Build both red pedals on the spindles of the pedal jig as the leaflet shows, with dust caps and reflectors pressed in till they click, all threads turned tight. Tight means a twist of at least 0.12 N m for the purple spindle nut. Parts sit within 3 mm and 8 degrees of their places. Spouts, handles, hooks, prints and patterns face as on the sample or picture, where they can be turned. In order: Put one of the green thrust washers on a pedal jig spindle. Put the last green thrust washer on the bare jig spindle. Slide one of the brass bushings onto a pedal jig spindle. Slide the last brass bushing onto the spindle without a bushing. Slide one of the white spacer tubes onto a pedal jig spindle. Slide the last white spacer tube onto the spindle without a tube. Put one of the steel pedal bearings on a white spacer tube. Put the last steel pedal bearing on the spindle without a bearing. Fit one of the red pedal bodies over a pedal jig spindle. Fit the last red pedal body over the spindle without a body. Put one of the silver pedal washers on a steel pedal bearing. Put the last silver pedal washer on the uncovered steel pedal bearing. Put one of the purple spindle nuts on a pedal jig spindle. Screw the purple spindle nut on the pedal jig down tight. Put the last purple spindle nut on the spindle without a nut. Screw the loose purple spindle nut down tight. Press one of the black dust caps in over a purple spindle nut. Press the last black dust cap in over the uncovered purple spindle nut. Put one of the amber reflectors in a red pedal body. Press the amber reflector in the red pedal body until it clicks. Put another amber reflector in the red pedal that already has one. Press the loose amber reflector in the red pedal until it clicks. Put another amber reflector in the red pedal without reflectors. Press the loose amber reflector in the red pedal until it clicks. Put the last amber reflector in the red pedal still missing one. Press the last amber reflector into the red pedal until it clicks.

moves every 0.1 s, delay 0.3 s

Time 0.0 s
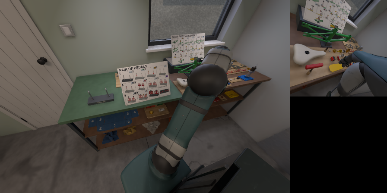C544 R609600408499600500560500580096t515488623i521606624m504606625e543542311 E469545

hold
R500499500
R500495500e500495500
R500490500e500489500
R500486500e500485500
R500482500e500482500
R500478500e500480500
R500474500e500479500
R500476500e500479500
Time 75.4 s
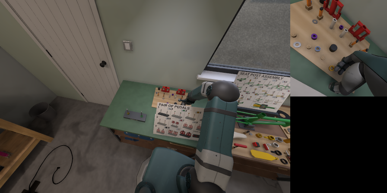C552 R585701370488591459525542587032t515523624i524571626m506571625e572572312 E525552

R496508502
R498505507502499500500
R498502511504499499500
R502501513505500499500m500503501
R507501513505501499500
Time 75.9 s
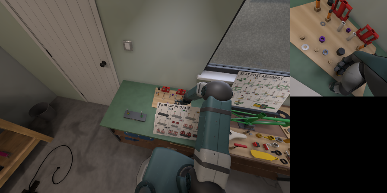C552 R579705371490591459522542588031t515523624i524571626m506568625e569574315 E525552

R510501512505501499500m500504501
R511501512505502499500m500505501
R512501511505502499500m500505502
R513502510505502499500
R513502510505502498500m500504502
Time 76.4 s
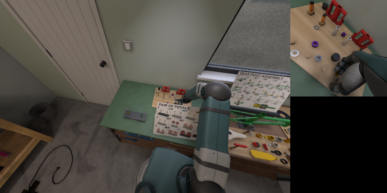C552 R582705378492594468523533591031t515523624i524571626m506569624e570576316 E525552

R512502510505501498500m500505501
R512502510505501498500
R512502510505502499500
R512502510504502499500
R511502509504501499500
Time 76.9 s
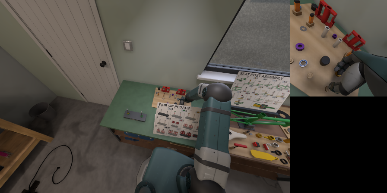C552 R589705385494597477527524593032t515523624i524571626m506570625e573578316 E525552

R506502505m501503501
R502500501
R501498500500500500500
R500495500m500501501
R500491500
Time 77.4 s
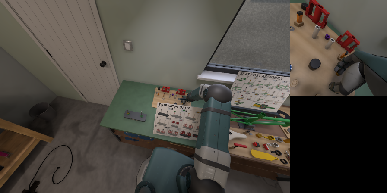C552 R594706389495598483529517594033t515523624i524571626m507572625e575581317 E525552

R500490500m499498500
R500494500
R500497500m500498500
R500499500m500498499
hold
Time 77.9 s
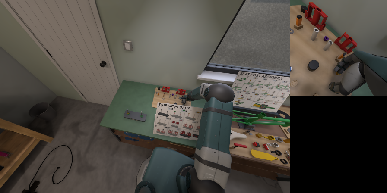C552 R594702389495598483529517594034t515523624i524571626m507573626e575578316 E525552

Rm500498499
R505498502504501499500
R511496505508502497500
R514497507509502497500
R514499506509502497500
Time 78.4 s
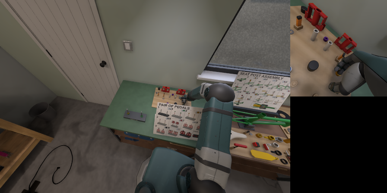C552 R594702389495599484530517594032t515523624i524571626m506571625e574578315 E525552

R509499504506501498500
hold
R501500500
R501500500
hold
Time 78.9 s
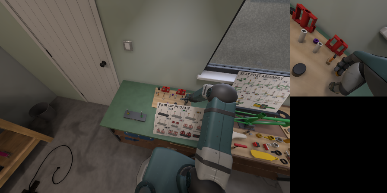C552 R600701393499600498533502594032t515523624i524571626m507570625e576578315 E525552

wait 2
R498493503501499500500
R497485507502499499500m500501500
R501479514502499499500
R507479521
R514488526501501500500
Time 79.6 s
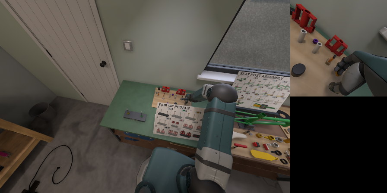C552 R600700393500600498532502595032t515523624i524571626m507570625e576577314 E525552

R518501526501502500500
R516507520501502500500
R511507512
R506503505
Rm499499500
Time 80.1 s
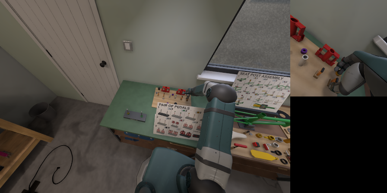C552 R605693405500600501533499594033t515523624i524571626m507571625e577580316 E525552

hold
hold
hold
hold
Rm501500500
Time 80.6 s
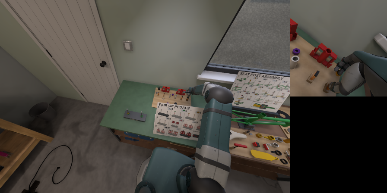C552 R608694408501600501534499594032t515523624i524571626m506571625e578584317 E525552

hold
hold
hold
R490495502501498499500
R478488506502496499500
R465483510503494498500
